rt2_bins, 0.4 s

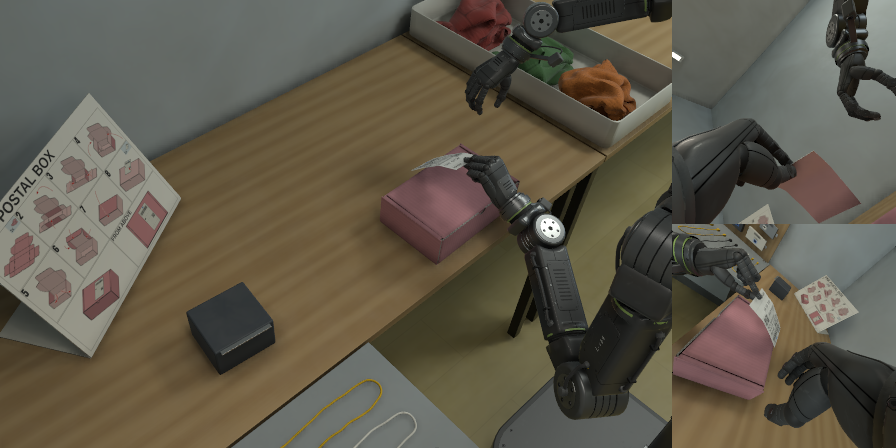R 584 -71 182, 0 0 -100, 27 96 0, 34, tips 13 16 105, 18 63 106, 3 63 105, -10 64 102, -23 65 92. L 493 95 178, 96 2 -27, -27 -1 -96, 0, tips 13 -34 104, 14 -42 105, 5 -37 55, -9 -35 48, -18 -34 44. Base. Camera -66 941 1076, 50 -45 -74, -66 -75 1

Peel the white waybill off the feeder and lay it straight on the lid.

0 128 128 128 128 128 128 144 128 128 128 128 128 128 128 128 128 128 128 128 128 128 128 128 120 123 129 127 128 255 128 128 128 128 128 128 128 128 128 128 128 128 128 128 128 128 128 128
